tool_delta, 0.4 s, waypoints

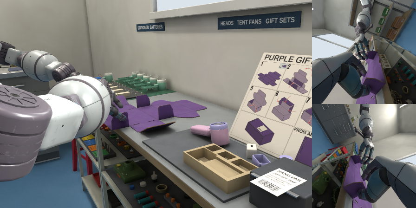R -159 308 1053, 44 70 57, -42 -40 81, 41, tips 21 27 153, 30 88 154, 6 88 155. L -238 307 1211, 71 70 3, -42 40 81, 42, tips 21 -26 153, 30 -88 154, 6 -88 154. Base. Camera 368, -1 26 97, 100 6 0

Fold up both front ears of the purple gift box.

R500502500500500500498t500501500i500500500m500500500 L500498501501500499499t500499500i500500500m500501500 B500500500
